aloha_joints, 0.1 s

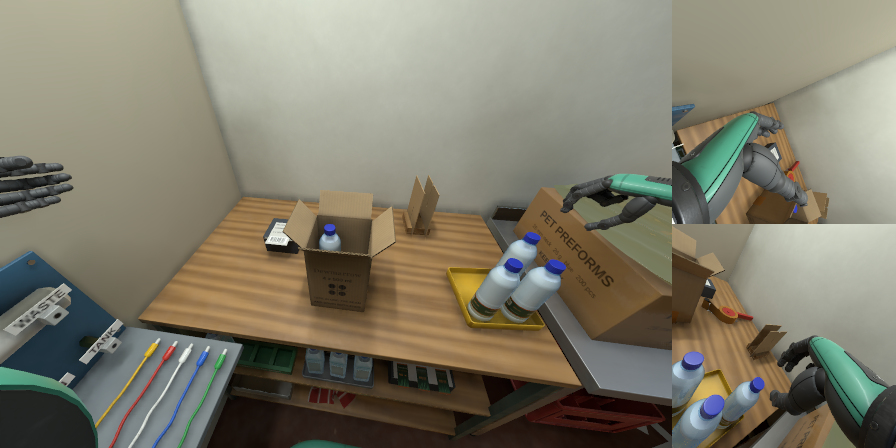R joints 53 67 -34 64 115 -67 -57, 558 -459 307, 26 23 -94, 72 60 35, 37, tips 15 21 124, 24 73 126, 6 73 125, -10 40 66, -21 39 60. L joints -2 32 71 127 79 -92 87, 328 481 464, 75 -66 -7, -58 -70 42, 96, tips 15 12 123, 21 -106 124, 4 -106 125, -13 -107 122, -28 -104 102. Torso joints 384. Base. Head 8 38. Camera 93 12 604, 77 12 -63, 15 -99 0
[-0.029, 0.558, 1.241, 2.213, 1.380, -1.598, 1.526, 1.00, 0.015, 0.012, 0.123, 0.021, -0.106, 0.124, 0.004, -0.106, 0.125, -0.013, -0.107, 0.122, -0.028, -0.104, 0.102, 0.920, 1.173, -0.586, 1.126, 2.005, -1.164, -0.997, 0.39, 0.015, 0.021, 0.124, 0.024, 0.073, 0.126, 0.006, 0.073, 0.125, -0.010, 0.040, 0.066, -0.021, 0.039, 0.060, 0.384, 0.000, 0.000, 0.000, 0.147, 0.665]

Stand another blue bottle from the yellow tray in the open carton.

[-0.030, 0.553, 1.242, 2.214, 1.380, -1.597, 1.522, 1.00, 0.015, 0.012, 0.123, 0.021, -0.106, 0.124, 0.004, -0.106, 0.125, -0.013, -0.107, 0.122, -0.028, -0.104, 0.102, 0.876, 1.120, -0.628, 1.078, 2.022, -1.084, -1.073, 0.39, 0.015, 0.021, 0.124, 0.024, 0.074, 0.126, 0.006, 0.073, 0.125, -0.010, 0.040, 0.066, -0.021, 0.039, 0.060, 0.385, 0.000, 0.000, 0.000, 0.147, 0.665]
